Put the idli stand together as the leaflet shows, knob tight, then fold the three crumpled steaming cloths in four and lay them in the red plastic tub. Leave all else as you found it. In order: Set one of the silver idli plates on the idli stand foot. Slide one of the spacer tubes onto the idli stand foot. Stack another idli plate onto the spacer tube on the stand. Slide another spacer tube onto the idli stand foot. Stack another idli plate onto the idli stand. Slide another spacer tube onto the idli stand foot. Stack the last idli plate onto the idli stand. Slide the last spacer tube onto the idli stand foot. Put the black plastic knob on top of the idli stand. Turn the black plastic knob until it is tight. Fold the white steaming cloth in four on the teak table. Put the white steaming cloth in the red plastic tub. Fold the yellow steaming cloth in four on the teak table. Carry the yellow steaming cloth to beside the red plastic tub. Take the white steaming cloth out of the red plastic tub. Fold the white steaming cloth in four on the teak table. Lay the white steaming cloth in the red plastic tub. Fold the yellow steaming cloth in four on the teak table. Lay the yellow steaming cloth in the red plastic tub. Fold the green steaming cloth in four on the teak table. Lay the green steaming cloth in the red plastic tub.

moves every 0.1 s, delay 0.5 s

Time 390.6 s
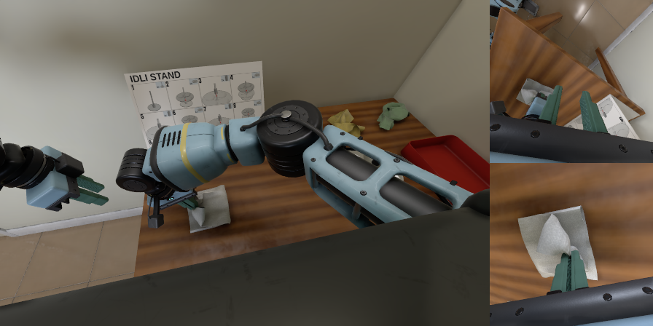C552 R464632308531595506409532474003e520555304 L420598301521597515442500581029e361541231

hold
Re502508500
Re503514499
R500501500499500499509e503514498
R498501500e499510497
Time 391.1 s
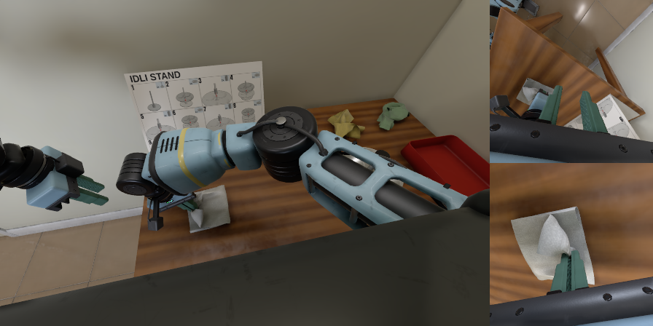C552 R463633308531595507409532475003e519556304 L420598301521597515442500581029e361541231

R495501499500500500518e496508495
R494499499e496504495
R496500499
hold
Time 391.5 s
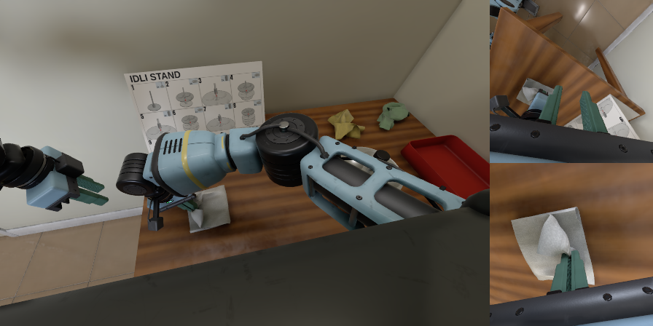C552 R463633308532595507409532474008e520560303 L420598301521597515442500581029e361541231

hold
hold
R496495499499500504500
R492489498499500508500
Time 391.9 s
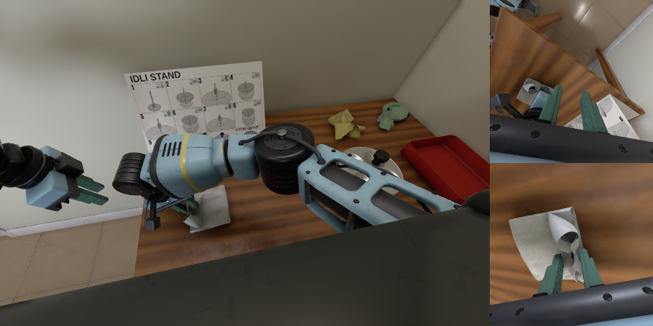C552 R461634308532595506409532474026e519562301 L420598301521597515442500581029e361541231

R492484499498500511500
R495480499498500512500
R501476499498500510500
R507473499498500509503
R511476499498500508500
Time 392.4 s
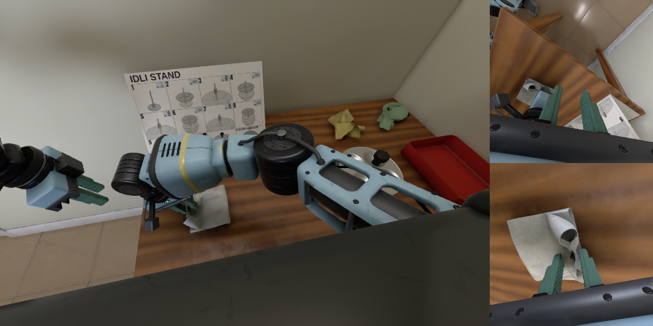C552 R460632308528596506408528474026e521561303 L420598301521597515442500581029e361541231

R514482499498500506500
R517487501498500505500e526494511
R519491503499500504500
R523494504499500503500
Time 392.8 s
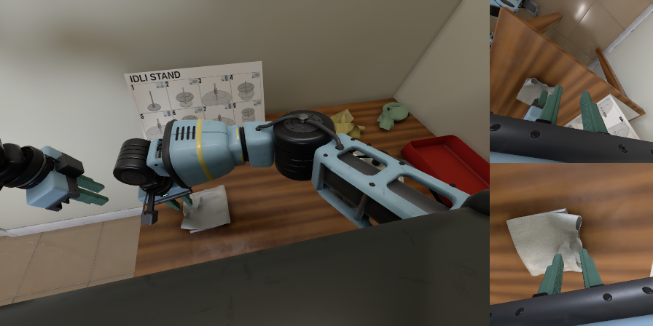C552 R459622307512599503404512473027e531558310 L420598301521597515442500581029e361541231

R526495504499500503500
R525497505499500504500
R524498505499500503500
R520499505499500502500
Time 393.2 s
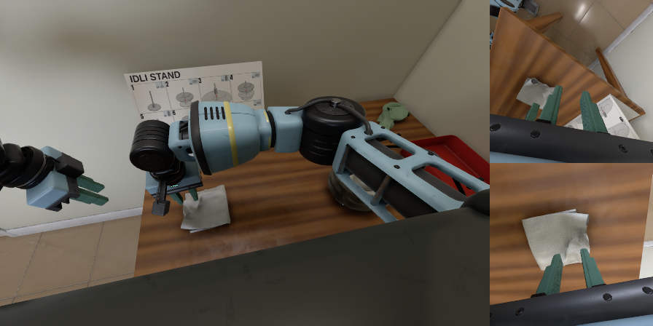C552 R465615307502600501404502473029e543556315 L420598301521597515442500581029e361541231

R514500504
R508500502
R502500500500500500500
hold
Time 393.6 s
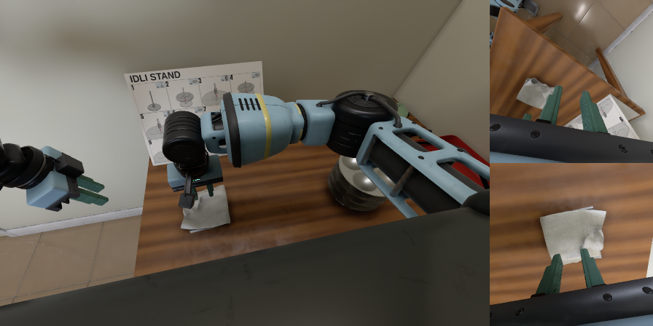C552 R476613310496600500404497473029e557556318 L420598301521597515442500581029e361541231

R500500500
R501501500500500500503
R503505501500501500500
R505512502500502500500
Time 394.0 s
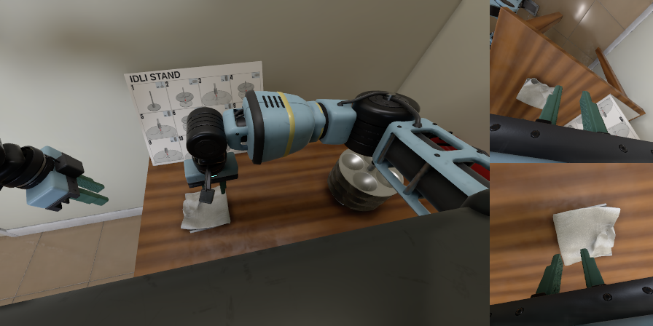C552 R482613311495600499404495473029e562557318 L420598301521597515442500581029e361541231

R506518503500503500500e505506499
R507522503500503499504e505507499
R506525502500503499500
R503525501500503500500
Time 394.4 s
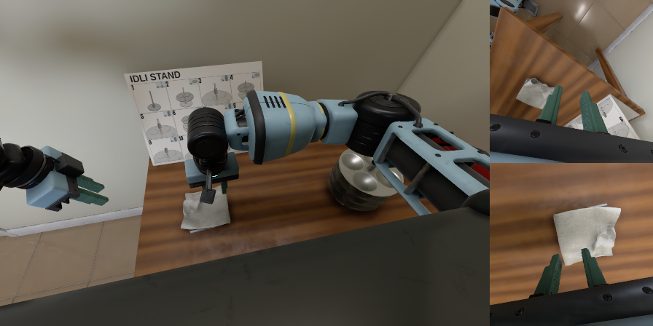C552 R482614311495600499404495474032e562557318 L420598301521597515442500581029e361541231

R501525501
R500524500
R500519500
R500512500
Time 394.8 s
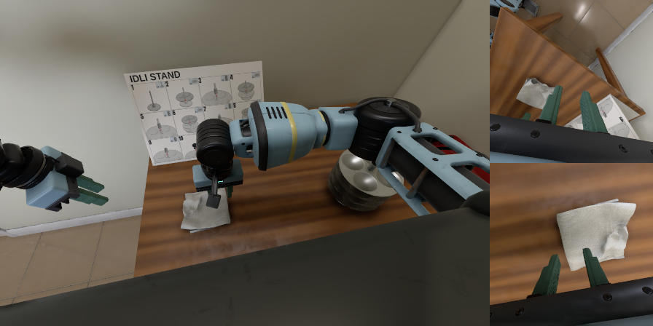C552 R485623312496600499403496478036e564561317 L420598301521597515442500581029e361541231

R500506500
hold
hold
hold
